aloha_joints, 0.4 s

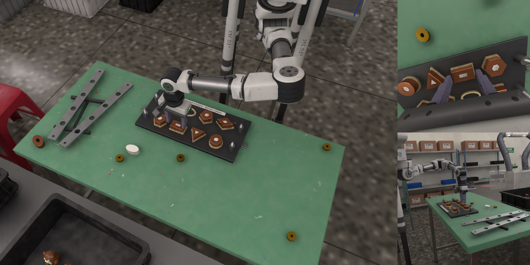R joints -14 101 99 116 -96 -78 -84, 563 -299 63, 0 0 -100, -29 -96 0, 55. Torso joints 616. Base. Camera 1272 -89 1023, -57 -10 -81, -18 98 0
[-0.246, 1.760, 1.720, 2.023, -1.680, -1.359, -1.458, 0.50, 0.616, 0.000, 0.000, 0.000]

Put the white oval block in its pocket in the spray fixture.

[-0.181, 1.742, 1.683, 1.897, -1.700, -1.415, -1.097, 0.40, 0.617, 0.000, 0.000, 0.000]
